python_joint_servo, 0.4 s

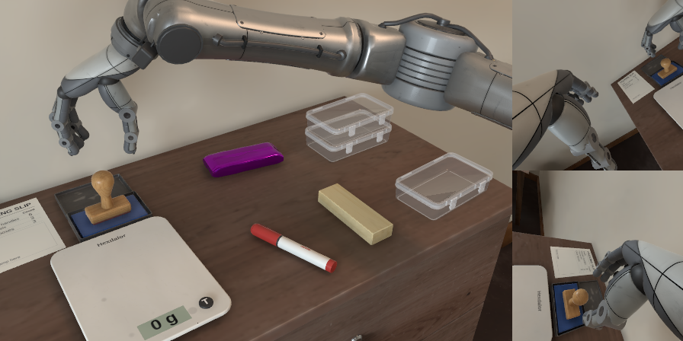R joints 90 18 -58 78 70 -71 27, 703 174 135, 1 0 -100, 64 77 0, 60, tips 12 12 134, 25 88 135, 7 89 135, -11 87 132. L joints 50 87 -6 122 88 -98 46, 531 416 271, 0 0 -100, -100 0 0, 104, tips 9 10 133, 25 -112 135, 6 -113 135, -11 -113 131. Torso joints 544. Camera 32 342 518, 71 -44 -55, -54 -84 -1
right.servo_j([1.571, 0.317, -1.014, 1.355, 1.230, -1.233, 0.464])
right.gripper.move(0.060)
right.move_thumb(0.012, 0.012, 0.134)
right.move_index(0.025, 0.088, 0.135)
right.move_middle(0.007, 0.089, 0.135)
right.move_ring(-0.011, 0.087, 0.132)
left.servo_j([0.865, 1.527, -0.098, 2.133, 1.536, -1.703, 0.806])
left.gripper.move(0.104)
left.move_thumb(0.009, 0.010, 0.133)
left.move_index(0.025, -0.112, 0.135)
left.move_middle(0.006, -0.113, 0.135)
left.move_ring(-0.011, -0.113, 0.131)
torso.move(0.544)

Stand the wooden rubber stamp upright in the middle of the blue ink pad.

right.servo_j([1.564, 0.457, -0.943, 1.495, 1.295, -1.316, 0.458])
right.gripper.move(0.079)
right.move_thumb(0.011, 0.003, 0.134)
right.move_index(0.025, 0.098, 0.135)
right.move_middle(0.007, 0.099, 0.135)
right.move_ring(-0.011, 0.099, 0.132)
left.servo_j([0.863, 1.527, -0.097, 2.133, 1.536, -1.702, 0.805])
